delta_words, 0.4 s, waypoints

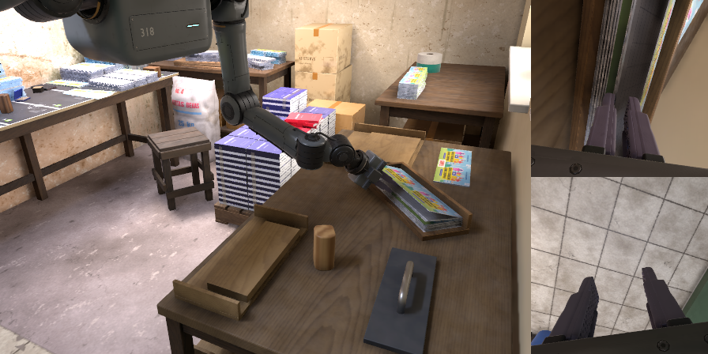R -729 487 449, 0 100 -1, 1 -1 -100, 50. L 345 553 1092, 76 62 20, 60 -79 15, 13. Base. Camera 619, -1 43 90, 100 3 0

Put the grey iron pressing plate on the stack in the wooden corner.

R left 1 L left 26 up 47 near 3 cw 1 open 37
